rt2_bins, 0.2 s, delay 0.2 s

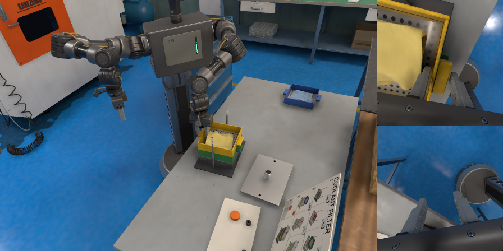R 413 -408 291, 0 0 -100, -100 -1 0, 49. L 514 -47 125, 0 0 -100, -66 -75 0, 36. Base. Camera 1496 -347 1041, -75 18 -64, 30 95 -9

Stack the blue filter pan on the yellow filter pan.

0 128 128 128 128 128 128 142 128 128 145 128 128 128 173 128 128 128
